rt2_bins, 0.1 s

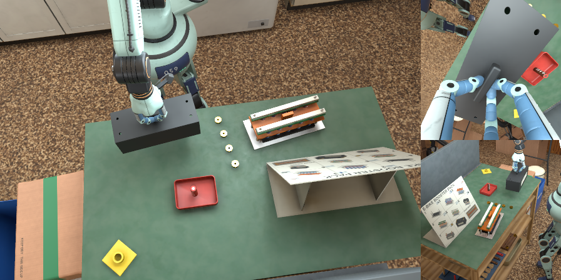R 355 -181 211, 1 0 -100, 96 -28 1, 7, tips 0 -22 146, 6 4 145, -5 4 145. Base. Camera 850 -241 1097, -35 18 -92, 51 86 -3

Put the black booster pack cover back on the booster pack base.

0 134 143 133 128 128 128 216 128 128 128 128 128 128 128 128 128 128 128 128
